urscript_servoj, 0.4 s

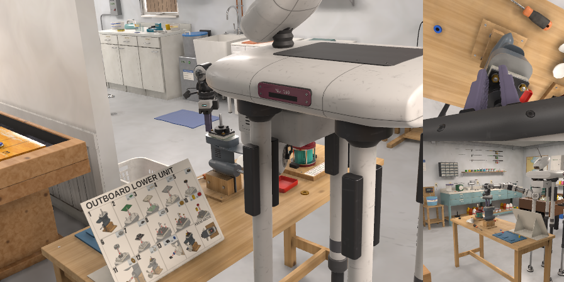R joints 63 106 -92 74 -74 92 -28, 789 -255 280, 0 0 -100, 63 -78 0, 17. Torso joints 656. Base. Camera -610 892 858, 73 -60 -33, -65 -75 -7
servoj([1.0951, 1.8578, -1.6078, 1.2874, -1.2838, 1.6116, -0.4844])
rq_move(216)
set_torso([0.656])
set_base([0.000, 0.000, 0.0000])

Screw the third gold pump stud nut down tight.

servoj([1.0900, 1.8562, -1.6106, 1.2800, -1.2852, 1.6131, -0.4864])
rq_move(222)
set_base([0.000, 0.000, -0.0001])
